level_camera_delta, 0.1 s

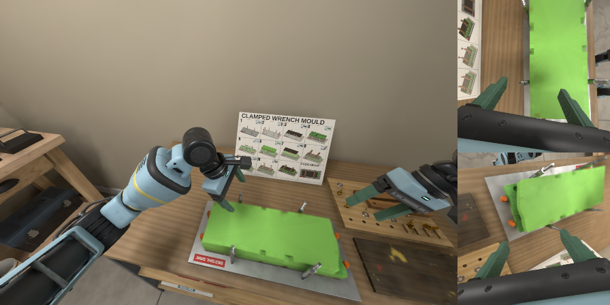R 357 365 209, -44 89 8, -88 -45 17, 90. L 22 398 280, 43 90 4, -39 23 -89, 90. Base. Head 0 40. Camera 581, 0 64 77, 100 0 0

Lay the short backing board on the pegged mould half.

R500500500 L512494498486463499500 B500500500
